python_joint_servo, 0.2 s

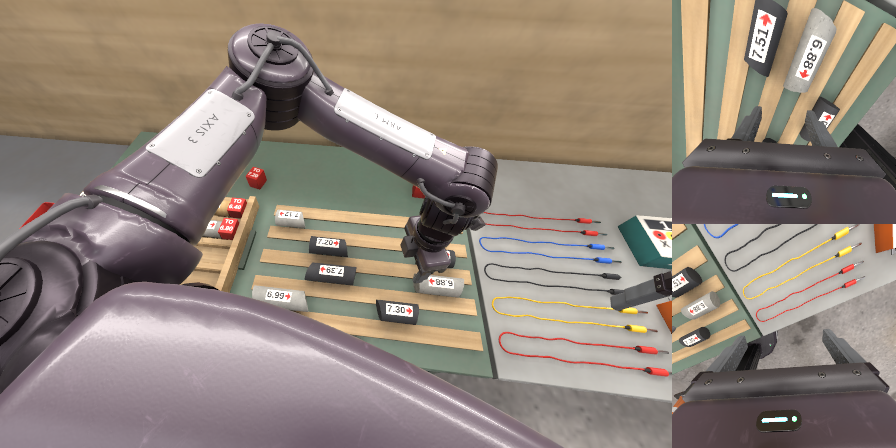R joints -15 127 12 117 -66 28 132, 409 -370 256, 0 0 -100, -1 -100 0, 110. L joints 96 7 -110 95 -70 4 -58, 417 -23 100, 0 1 -100, -82 -57 0, 63. Torso joints 778. Base. Head 26 57. Camera 119 28 651, 49 24 -84, 43 -90 0
right.servo_j([-0.270, 2.215, 0.202, 2.039, -1.152, 0.484, 2.309])
right.gripper.move(0.110)
left.servo_j([1.681, 0.122, -1.923, 1.658, -1.229, 0.077, -1.008])
left.gripper.move(0.063)
torso.move(0.778)
base.move(0.000, 0.000, 0.000)
head.move(0.450, 0.994)

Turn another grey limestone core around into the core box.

right.servo_j([-0.270, 2.215, 0.203, 2.040, -1.153, 0.484, 2.310])
left.servo_j([1.668, -0.037, -1.940, 1.485, -1.209, 0.123, -1.173])
